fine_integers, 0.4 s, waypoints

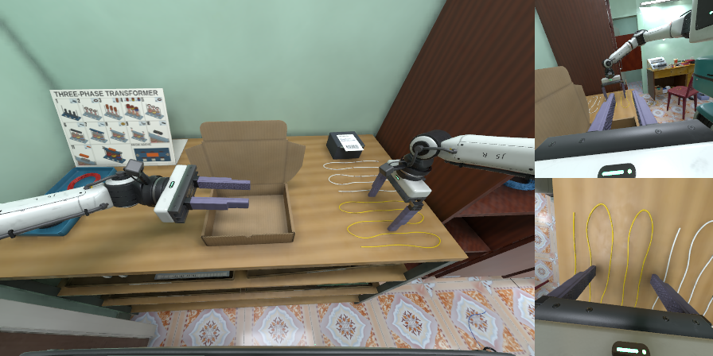R 484 -388 16, -5 -1 -100, 100 4 -5, 128. L 396 53 213, 0 -100 -5, -100 0 0, 40. Base. Head 0 47. Camera 149 1 531, 68 0 -73, 0 -100 0
48381,-38777,1593,-21560,-22387,624,12800,39614,5268,21305,12469,-12490,11887,4014,0,0,0,14,8213

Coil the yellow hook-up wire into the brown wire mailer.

40946,-39082,919,-21651,-22450,433,12795,39644,5247,21255,12473,-12489,11881,4014,-2,0,-2,18,8193
